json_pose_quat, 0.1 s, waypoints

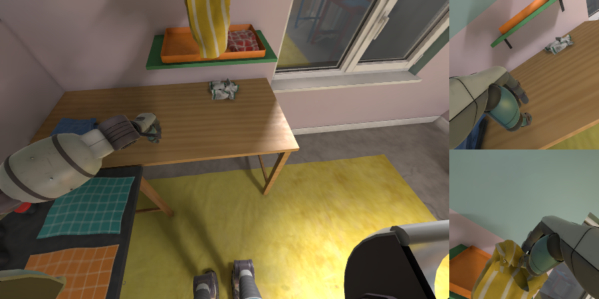R 800 -16 662, 64 0 -77, 77 0 64, 0, tips 21 52 150, 29 72 154, 6 73 154. L 623 245 179, 18 0 -98, -98 -1 -18, 24, tips 21 -36 153, 30 -80 155, 5 -80 155. Base. Head -6 54. Camera 115 -7 748, 58 -6 -81, -10 -100 0
{"right": {"position": [0.800, -0.016, 0.662], "rotation": [0.239, 0.665, 0.665, 0.242], "gripper": 0.000, "thumb": [0.021, 0.052, 0.150], "index": [0.029, 0.072, 0.154], "middle": [0.006, 0.073, 0.154]}, "left": {"position": [0.623, 0.245, 0.179], "rotation": [0.062, -0.709, 0.700, -0.065], "gripper": 0.024, "thumb": [0.021, -0.036, 0.153], "index": [0.030, -0.080, 0.155], "middle": [0.005, -0.080, 0.155]}, "base": [0.000, 0.000, 0.000], "head": [-0.099, 0.951]}

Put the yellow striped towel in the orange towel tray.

{"right": {"position": [0.800, -0.017, 0.662], "rotation": [0.236, 0.663, 0.668, 0.242], "thumb": [0.025, 0.072, 0.142], "index": [0.029, 0.056, 0.147], "middle": [0.006, 0.065, 0.150]}, "left": {"position": [0.622, 0.245, 0.178], "rotation": [0.067, -0.708, 0.700, -0.070], "index": [0.030, -0.079, 0.155]}, "base": [0.001, 0.000, 0.000], "head": [-0.097, 0.951]}
